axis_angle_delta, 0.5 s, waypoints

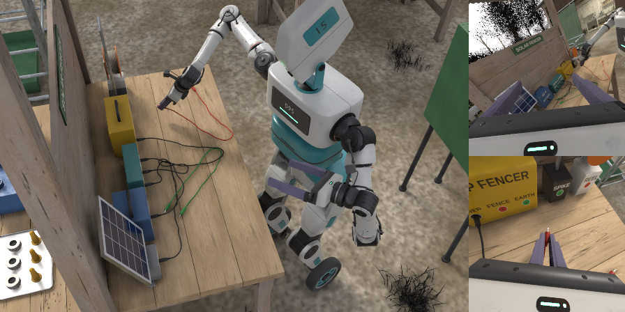R 359 -580 75, 36 -47 -81, -78 -62 2, 11. L 377 236 424, 38 -92 -11, -89 -33 -32, 128. Base. Camera 1057 928 1592, -39 -54 -75, -81 59 0

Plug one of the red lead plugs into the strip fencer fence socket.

right position: 9.3 4.2 -0.5; rotation: 0.02 -0.01 1.00 28.4; gripper: 0.0
base: 0.0 0.0 0.0
